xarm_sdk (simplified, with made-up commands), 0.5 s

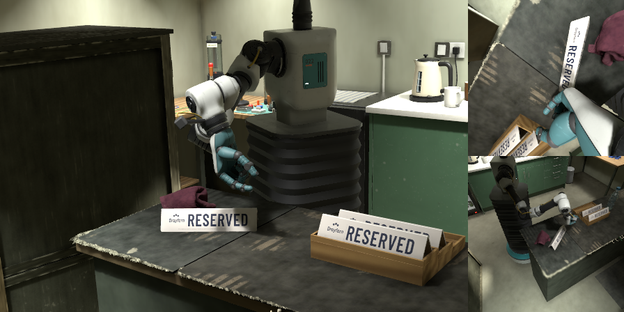R 568 -448 151, 77 47 -43, -40 -15 -90, 16, tips 15 25 124, 15 68 126, 7 43 74, -10 40 66, -22 40 59. Base. Camera 1905 -1000 600, -90 35 -26, 37 93 -5
arm.set_servo_cartesian([567.6, -447.7, 151.0, -115.3, 4.0, -60.5])
arm.set_gripper_position(139)
arm.move_thumb(15.2, 25.1, 124.3)
arm.move_index(14.9, 68.4, 125.5)
arm.move_middle(6.6, 43.1, 74.1)
arm.move_ring(-9.9, 40.3, 66.0)
arm.move_little(-21.8, 39.5, 59.0)
base.move(0.0, 0.0, 0.0)

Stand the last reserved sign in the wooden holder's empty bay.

arm.set_servo_cartesian([567.0, -446.4, 151.8, -115.3, 4.0, -60.5])
arm.set_gripper_position(137)
arm.move_thumb(14.5, 24.8, 124.6)
arm.move_index(14.8, 67.9, 125.5)
arm.move_middle(6.5, 43.4, 73.7)
arm.move_ring(-9.9, 40.8, 65.4)
arm.move_little(-21.6, 39.6, 59.0)
base.move(-33.5, -67.4, -0.1)
